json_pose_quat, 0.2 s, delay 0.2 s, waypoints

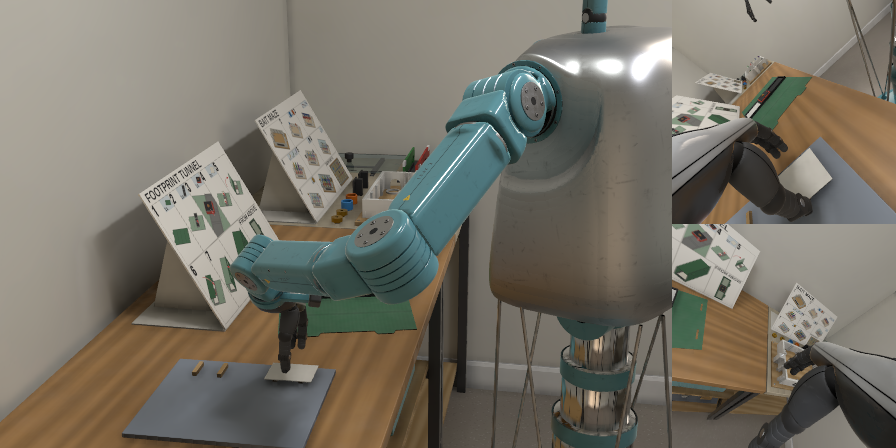R 441 -316 252, 0 0 -100, 100 0 0, 96, tips 15 -12 123, 21 106 124, 4 106 125. L 343 399 54, 0 0 -100, -53 85 0, 69, tips 15 -5 125, 21 -89 126, 4 -89 125. Base. Camera -674 1331 733, 66 -68 -32, -72 -69 -3
{"right": {"position": [0.441, -0.316, 0.252], "rotation": [0.000, 0.707, 0.707, 0.000], "gripper": 0.096, "thumb": [0.015, -0.012, 0.123], "index": [0.021, 0.106, 0.124], "middle": [0.004, 0.106, 0.125]}, "left": {"position": [0.343, 0.399, 0.054], "rotation": [0.000, 0.278, -0.961, 0.000], "gripper": 0.069, "thumb": [0.015, -0.005, 0.125], "index": [0.021, -0.089, 0.126], "middle": [0.004, -0.089, 0.125]}, "base": [0.000, 0.000, 0.000]}

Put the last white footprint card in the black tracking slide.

{"left": {"position": [0.345, 0.401, 0.047]}, "base": [0.000, 0.000, -0.001]}
